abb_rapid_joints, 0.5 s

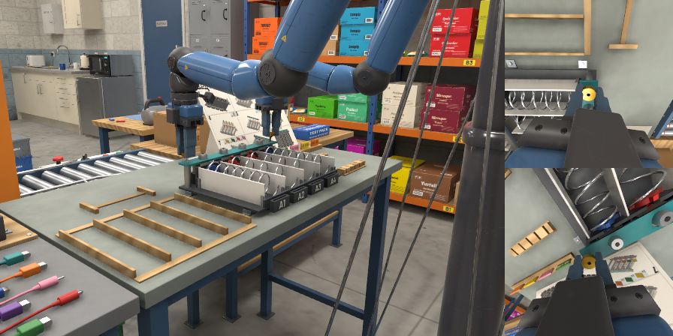R joints 4 14 89 0 -103 -157, 524 -247 965, 1 0 -100, 46 89 0, 25. L joints -12 24 75 0 -99 85, 570 111 965, 0 0 -100, 96 -30 0, 24. Torso joints 830. Base. Camera -141 920 1219, 51 -82 -27, -85 -53 1
T_ROB_R: MoveAbsJ [4.1,14.3,88.8,0.0,-102.7,-156.8], vmax, fine, tool0;
T_ROB_R: g_MoveTo 25.2;
T_ROB_L: MoveAbsJ [-12.0,23.9,74.8,-0.1,-98.5,84.8], vmax, fine, tool0;
T_ROB_L: g_MoveTo 24.0;
Set_torso [830.1];
Set_base [0.0,0.0,0.0];

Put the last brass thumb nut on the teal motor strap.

T_ROB_R: MoveAbsJ [4.0,14.2,88.2,0.0,-101.9,-156.8], vmax, fine, tool0;
T_ROB_R: g_MoveTo 0.2;
T_ROB_L: MoveAbsJ [-12.0,23.8,74.1,-0.1,-97.8,84.8], vmax, fine, tool0;
T_ROB_L: g_MoveTo 0.4;
